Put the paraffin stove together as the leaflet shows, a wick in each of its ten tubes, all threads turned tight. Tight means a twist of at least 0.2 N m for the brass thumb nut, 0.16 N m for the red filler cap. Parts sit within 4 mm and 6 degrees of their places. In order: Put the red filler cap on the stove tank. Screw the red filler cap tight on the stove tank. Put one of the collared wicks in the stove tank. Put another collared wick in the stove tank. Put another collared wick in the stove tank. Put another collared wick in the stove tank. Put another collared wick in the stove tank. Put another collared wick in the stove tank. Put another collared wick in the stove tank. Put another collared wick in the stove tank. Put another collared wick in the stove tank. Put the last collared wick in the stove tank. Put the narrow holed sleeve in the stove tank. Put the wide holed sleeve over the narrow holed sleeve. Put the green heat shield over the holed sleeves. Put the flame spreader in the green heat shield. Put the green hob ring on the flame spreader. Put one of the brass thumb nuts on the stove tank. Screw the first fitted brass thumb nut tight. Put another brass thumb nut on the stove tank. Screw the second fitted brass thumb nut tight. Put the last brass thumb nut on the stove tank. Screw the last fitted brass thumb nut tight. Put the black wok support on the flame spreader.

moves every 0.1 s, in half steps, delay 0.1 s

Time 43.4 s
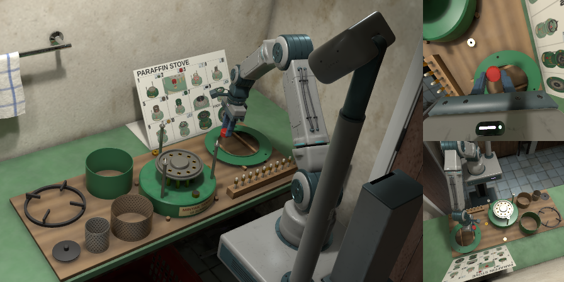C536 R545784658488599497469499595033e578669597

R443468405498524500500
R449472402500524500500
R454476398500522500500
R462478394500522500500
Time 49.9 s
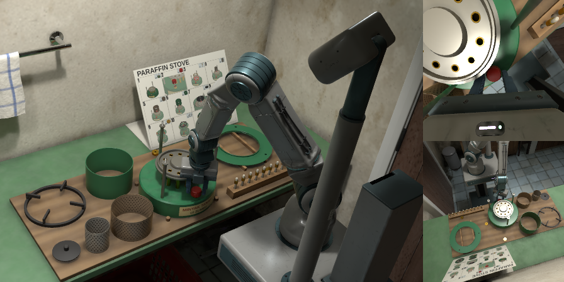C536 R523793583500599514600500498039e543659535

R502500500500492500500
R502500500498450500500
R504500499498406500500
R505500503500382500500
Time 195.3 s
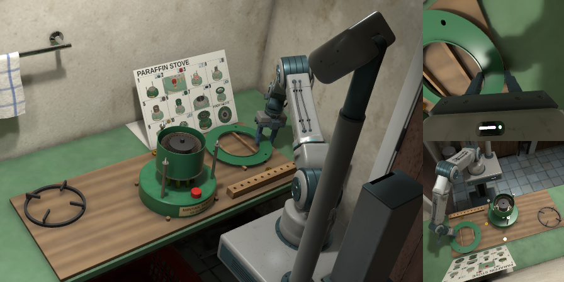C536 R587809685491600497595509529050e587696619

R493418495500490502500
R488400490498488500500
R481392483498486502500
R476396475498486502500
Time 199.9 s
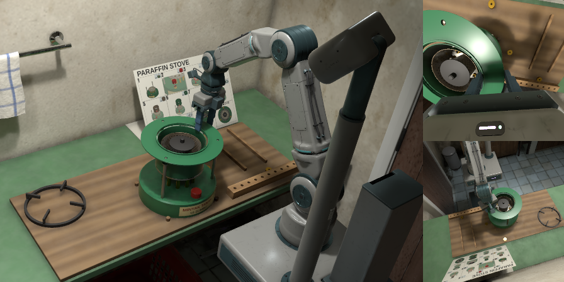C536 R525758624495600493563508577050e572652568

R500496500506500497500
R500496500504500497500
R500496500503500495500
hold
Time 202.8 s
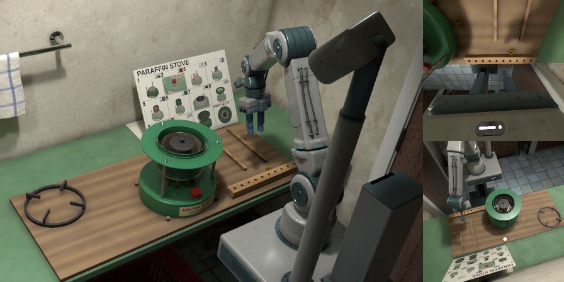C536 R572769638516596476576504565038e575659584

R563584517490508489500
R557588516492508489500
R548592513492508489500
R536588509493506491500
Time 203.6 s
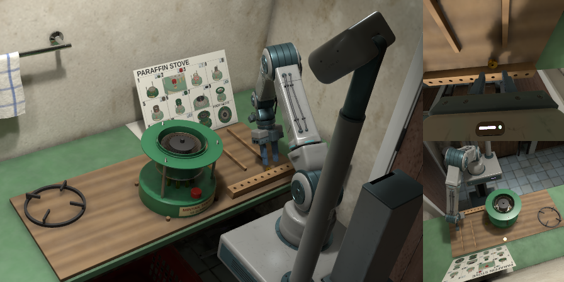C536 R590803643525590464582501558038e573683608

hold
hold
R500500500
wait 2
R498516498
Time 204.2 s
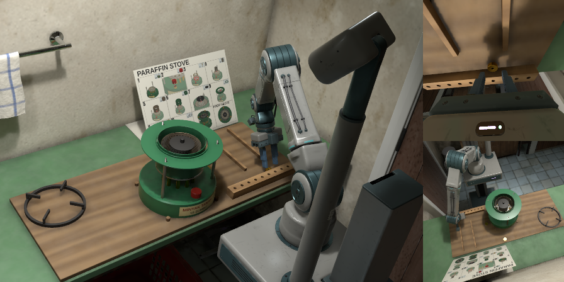C536 R590805643525590464582501558038e573685608

R496532499
R498532498
R500520500
R500508500500498500500
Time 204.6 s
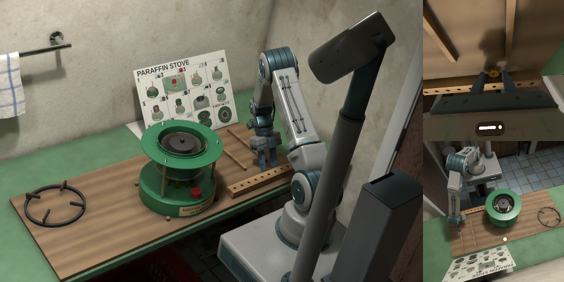C536 R589810643525590464582501558038e572688610

hold
hold
R500500500500500500483
hold
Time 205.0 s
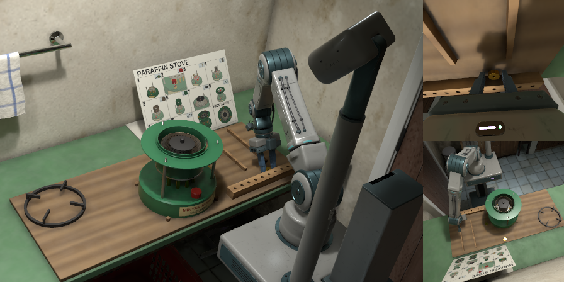C536 R589811643525590464581501558038e572689611

hold
hold
R500498500500498500500
R492482499501486506496
R480462499504468514500
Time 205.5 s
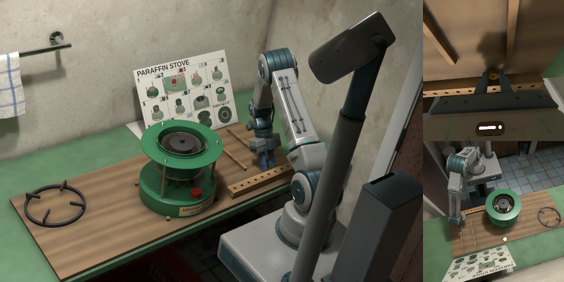C536 R589811643525590464581501559024e572688611

R461444498506444523500
R445436496506426529500
R439434495508416527500
R436434491511414523500
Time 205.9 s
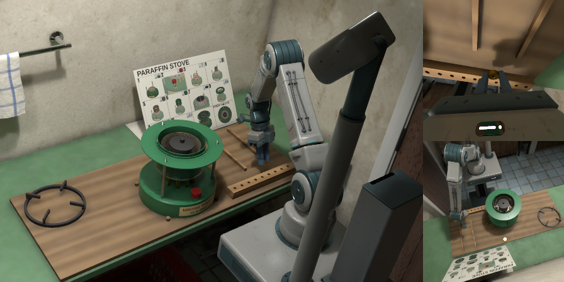C536 R582801643522594476554508584024e575676603

R436436489511412519500
R437436487512412514500
R439436485514412510500
R440434481515410506500
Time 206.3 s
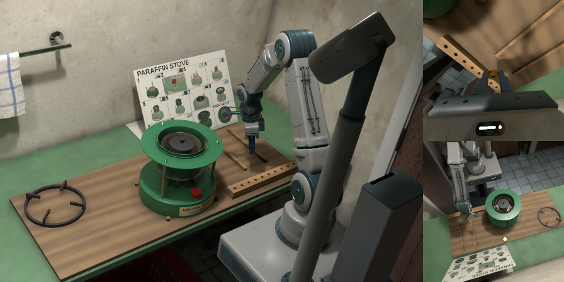C536 R569787641517598497492504600024e578662589

R442432476516410500500
R445434472518412495500
R447434468521414489500
R448434463522414485500
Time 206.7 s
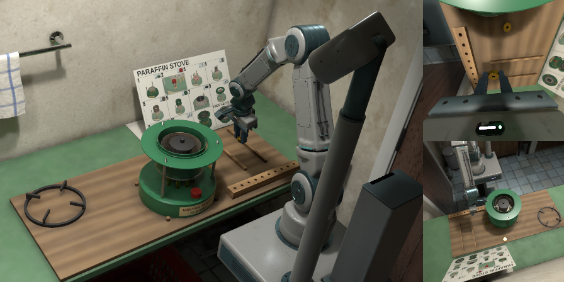C536 R557773636511598519433493574024e582652574

R451434459521414481500
R454434452521420479500
R457432440514448486500
R457430428507476493500
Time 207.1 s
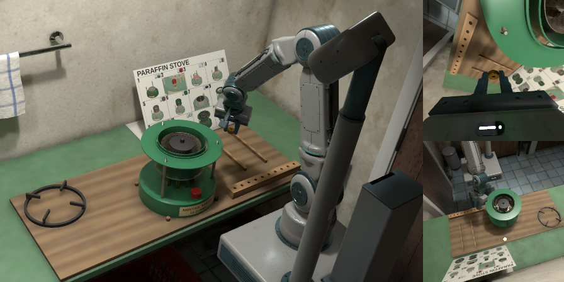C536 R547760627506592539402497521024e585645556

R459436417
R462448411
R472480423
R482512446
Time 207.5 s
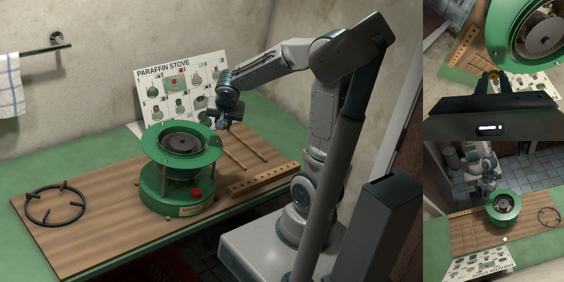C536 R538746611504590544400500510024e591641541

R492524473
R497518490
R500512498
R500510500
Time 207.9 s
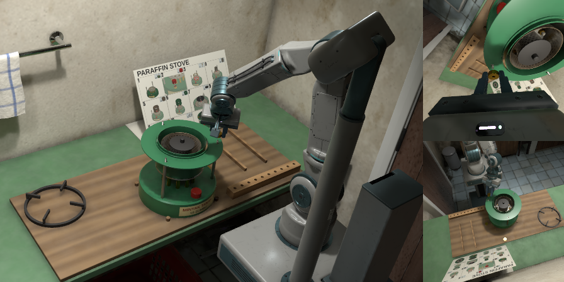C536 R536749603504590543401500510024e591641540

R500508502
R500506500
R502504500
hold
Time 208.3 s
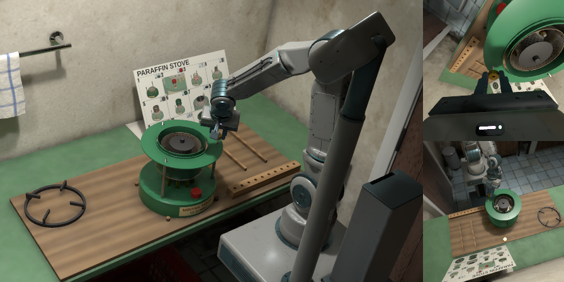C536 R536751603504590543401500510024e590641541

hold
R500500500
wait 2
R501504510
R505508518
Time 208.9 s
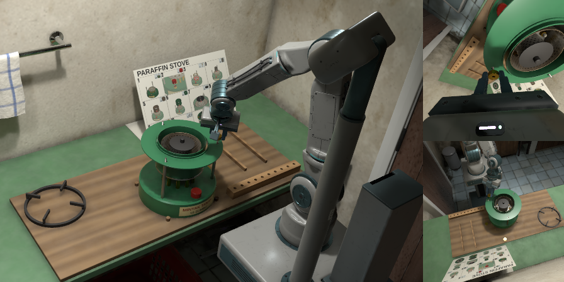C536 R536751603504590543401500510024e590641542

R505510521
R503508520500498500500
R502510512
R501512504
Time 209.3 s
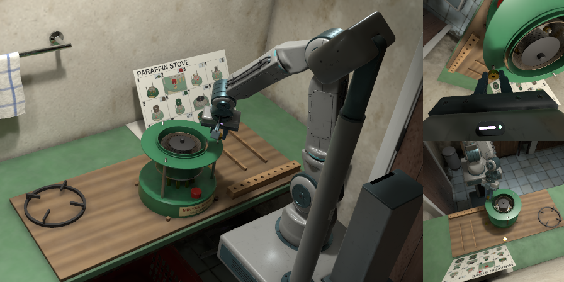C536 R536753607504590543401500510024e588642544

R500512500
R500512500
R500516500
R500518500
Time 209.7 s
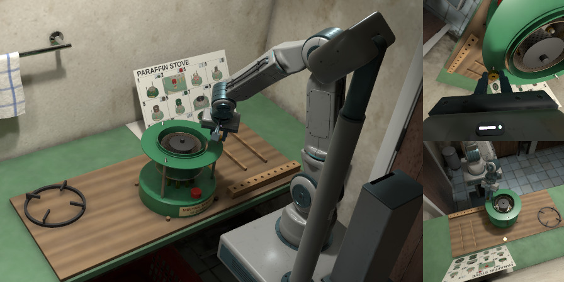C536 R536755608504590543400500510024e587642546

R500512498
hold
hold
R502502500500544500500
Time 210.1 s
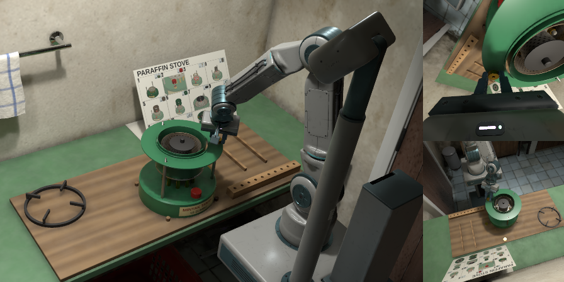C536 R536758608504590543400500510024e586642547

R502502502500586500500
R503502504500608498500
R505504503500608500500
R505504503500608500500
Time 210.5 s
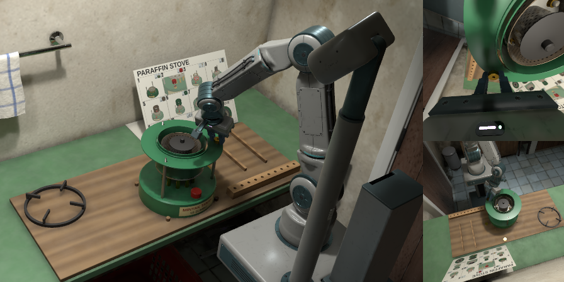C536 R536758607524590536417500555023e578645554

R506504501500608500500
R506504501500610502500
R508504501501610504500
R508504499501610506500
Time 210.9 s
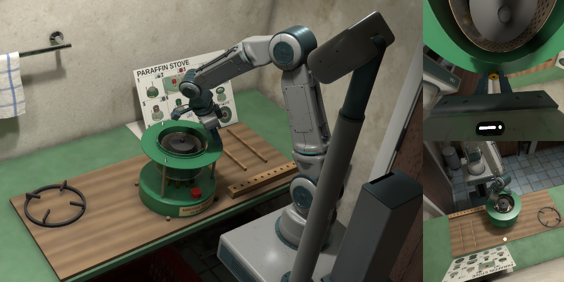C536 R536758607542590508479501598023e570651563

R508504499503608510500
R508504497508608513500
R508504497512608514500
R508504497516610514500
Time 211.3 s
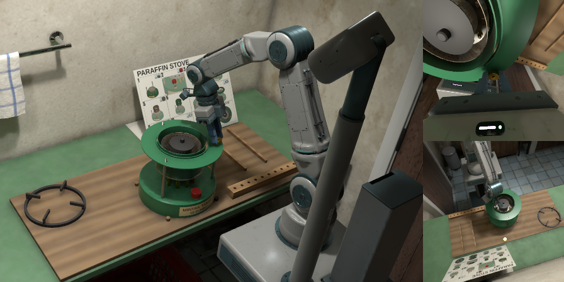C536 R536758607530593480554501584024e570652568

R505504495520610511500
R505502495521608507500
R506502497523608503500
R506502497522608499500
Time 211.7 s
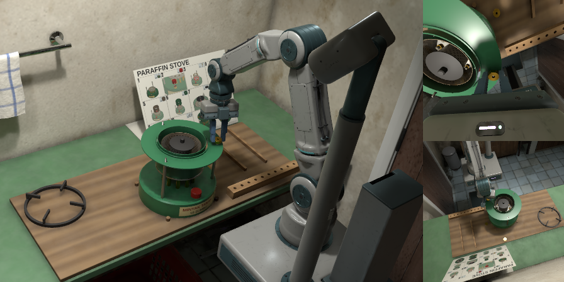C536 R536758607504598481598500522024e577648562

R504502497519610495500
R503502495515610492500
R503500495511608492500
R503500495505608493500
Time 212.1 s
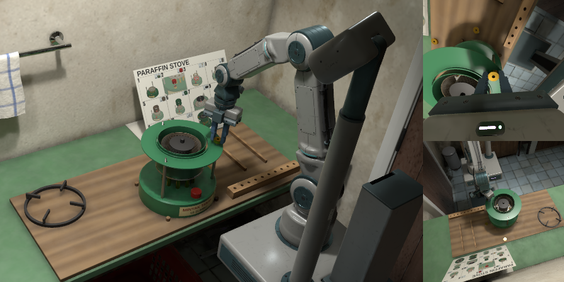C536 R536758607497600495585500447024e579645554

R501500496501610496500
R501500496499610496500
R502500498500608498500
R502500498500608500500
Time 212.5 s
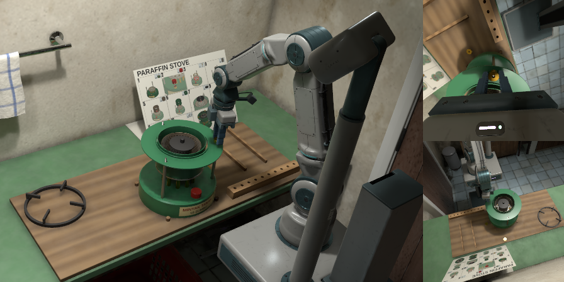C536 R536758607500600499523499403023e578645552

R502500498500610500500
R500500498500610500500
R500500500500602500500
R500500500500566500500
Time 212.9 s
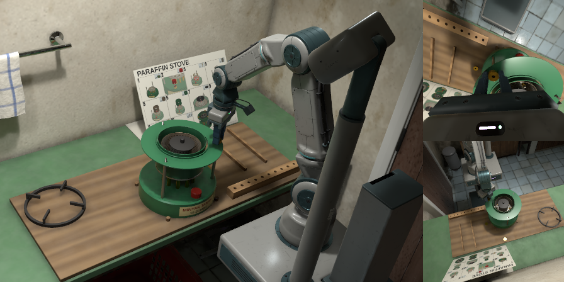C536 R536758607500600500448499415023e576645550

hold
hold
hold
R500500500500500500509
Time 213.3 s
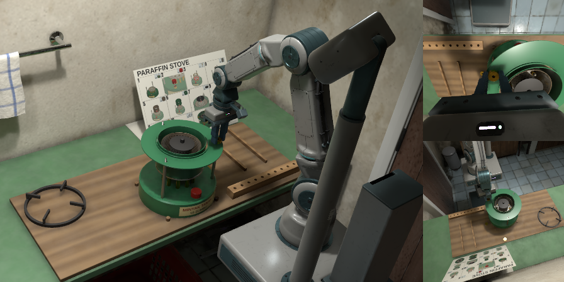C536 R536758607500600500426499433023e575645550

hold
hold
hold
R502500500500474500500
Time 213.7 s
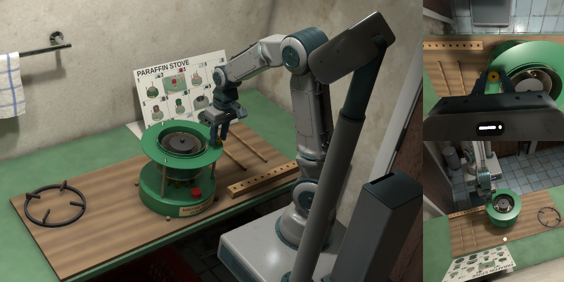C536 R536758607500600500426499433032e575645550

R502500500500430500500
R502500500500398500500
R500500498500386500500
R500500498500384500500
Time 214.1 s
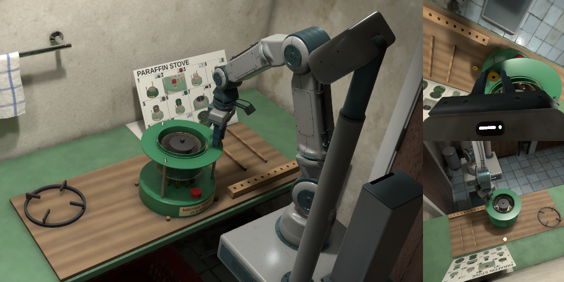C536 R537758607500600500469499405032e576645551

R500500500500384500500
R500500500500384500500
R500500500500384500500
R502500500500384500500
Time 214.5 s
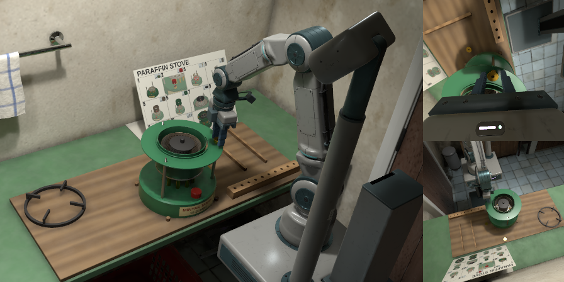C536 R536758607500600500550500413032e578645552

R502500500500384500500
R502500500500384500500
R500500500500384500500
R500500502500384500500
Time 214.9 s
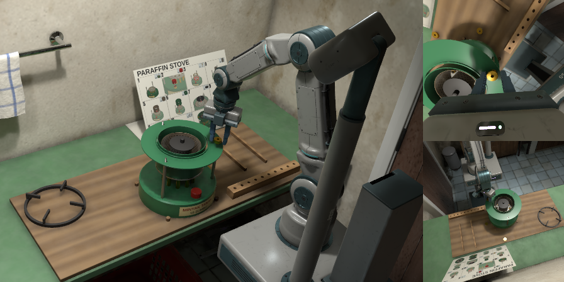C536 R537758607500600500598500479032e580645553

R500502502500384500500
R500502500500384500500
R500500500500384500500
R500500500500384500500
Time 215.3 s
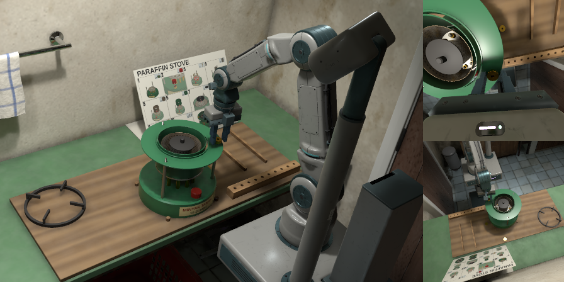C536 R537759607499600500581501559032e581645555

R500500500500384500500
R500500500500384500500
R500500500500384500500
R500500500500384500500
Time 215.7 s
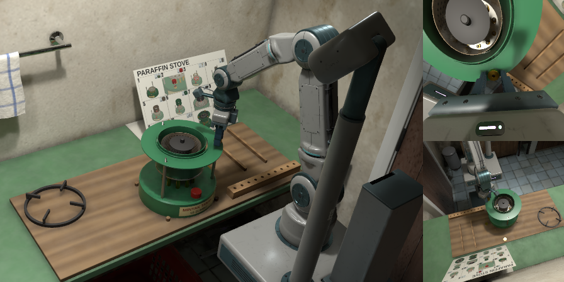C536 R537759607500600499511501599032e583645556

R500500500500384500500
R500500500500384500500
R498500500500384500500
R498500500500384502500
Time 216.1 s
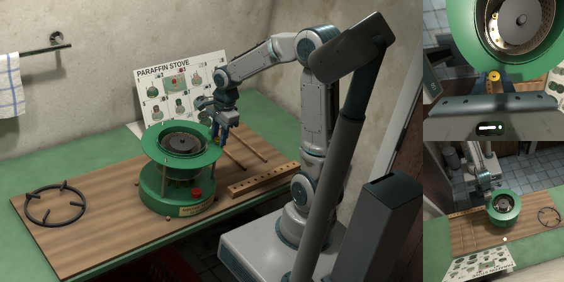C536 R537759607500600499433501575032e584645558

R500500500500384502500
R502500500500384500500
R500500500500384500500
R500500500500384502500
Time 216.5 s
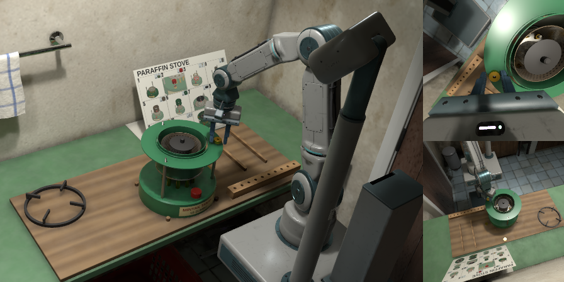C536 R537759607500600499400500500032e586645560

R500500500500386502500
R500500500500408500500
R500500500500452500500
hold
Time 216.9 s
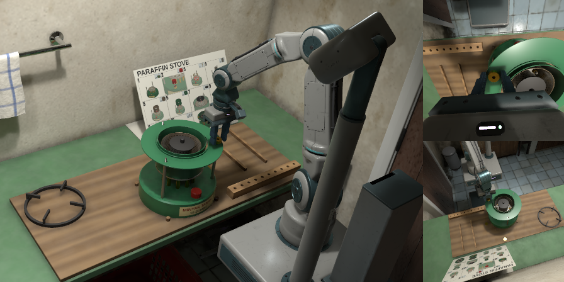C536 R537759607500600499424499435032e588646562

hold
R500500500500500500500
hold
R500500500500500500489
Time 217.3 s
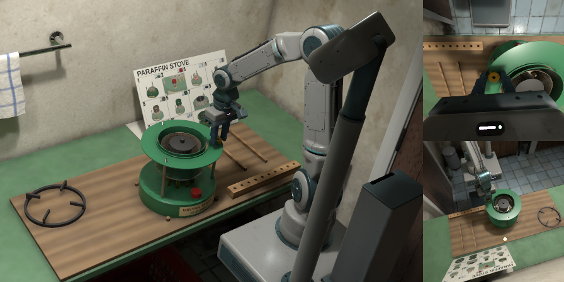C536 R537759607500600499425499433032e588646562

hold
hold
hold
R500500500500522500500
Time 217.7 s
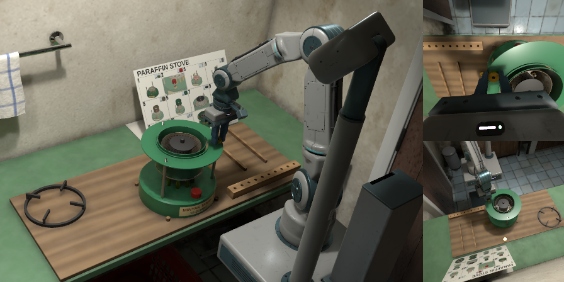C536 R537759607500600499425499433023e588646562

R500500500500566500500
R500500500500600500500
R502500500500614498500
R502500500500616498500
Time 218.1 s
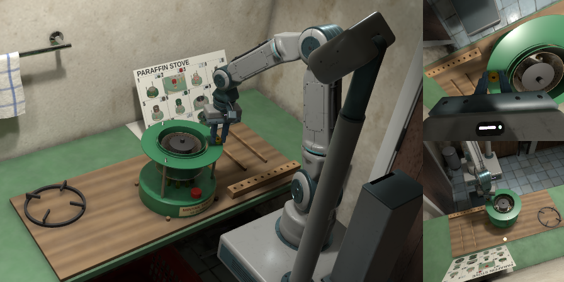C536 R536759607499600499403499478023e587645561

R502500502500616500500
R502500502500616500500
R504500501500616498500
R504500501500616498500
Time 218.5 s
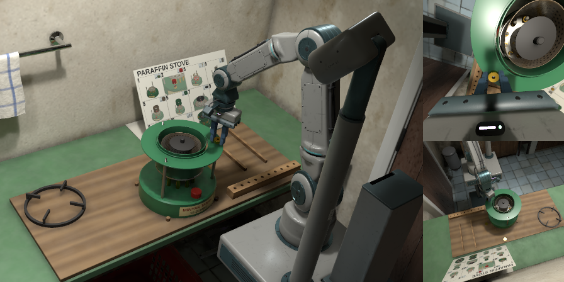C536 R536759607499600499418500557024e585645559

R504500499500616498500
R504500499500616498500
R504500499500618498500
R506500499500618498500
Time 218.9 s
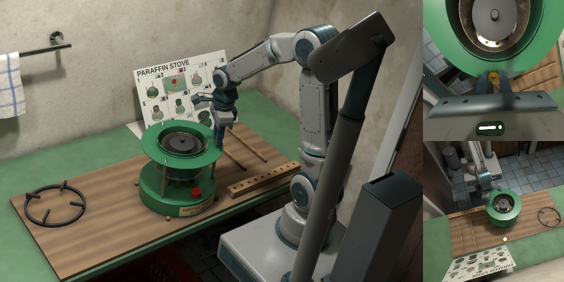C536 R536759607500600500488500599024e584645557

R506500499498616500500
R506500497498616500500
R506500497498616498500
R506500497498616498500
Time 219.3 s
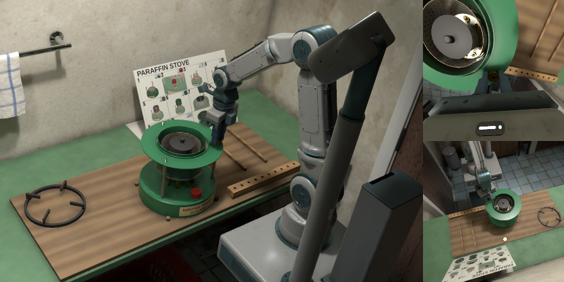C536 R536759608499600500566501575024e582645556

R504500497498616498500
R504500497500616498500
R504500497498616498500
R503500495498616500500
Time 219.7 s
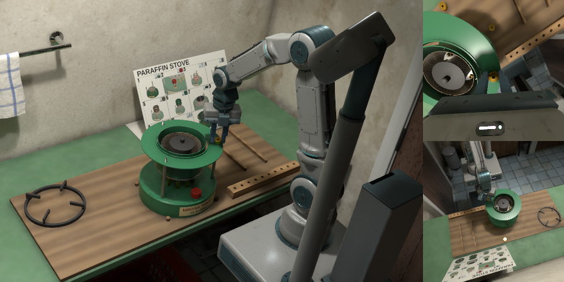C536 R536759608500600500600500502024e580645555

R503500495498616500500
R504500497500616498500
R502500498498616498500
R502500498498616500500
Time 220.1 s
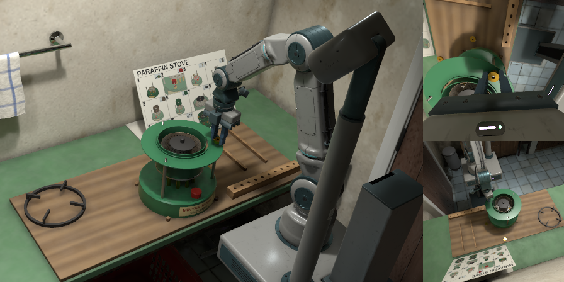C536 R536759608500600500568500427024e579645553

R502500498500616500500
R502500498500616498500
R502500498498616498500
R502500498500616500500
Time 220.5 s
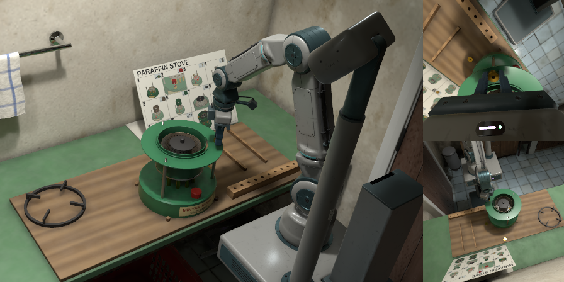C536 R537759607500600499492499400024e577645552

R502500500500616500500
R502500500500596500500
R502500500500552498500
hold
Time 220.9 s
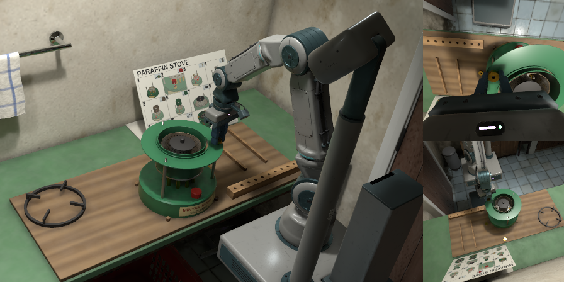C536 R536759607500600500427499431024e575645550

hold
R502500500500500500509
hold
R500500500500494500500
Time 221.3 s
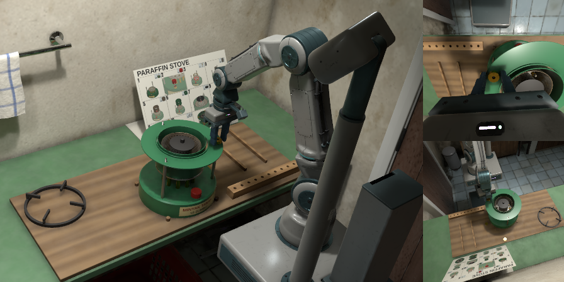C536 R537759607500600499425499433033e575645550

R498500500500456500500
R500500500500414500500
R500500502500390500500
R500500500500384500500
